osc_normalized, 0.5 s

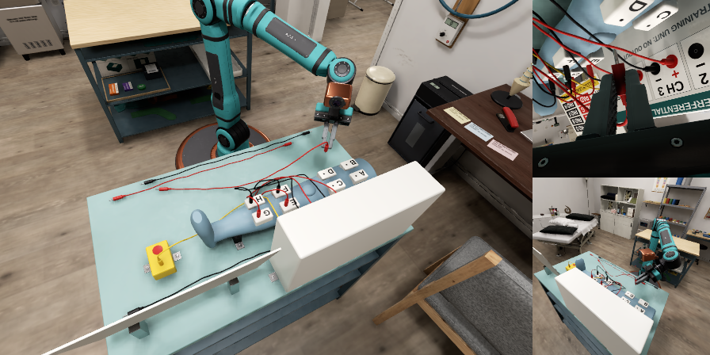R 618 -72 1040, 46 -66 -59, 85 52 8, 10. Base. Camera 900 -668 1651, -40 47 -79, 69 72 7

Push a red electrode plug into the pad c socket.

[0.347, -0.153, -0.170, -0.250, -0.041, 0.107, 1.00, 0.000, 0.000, 0.000]
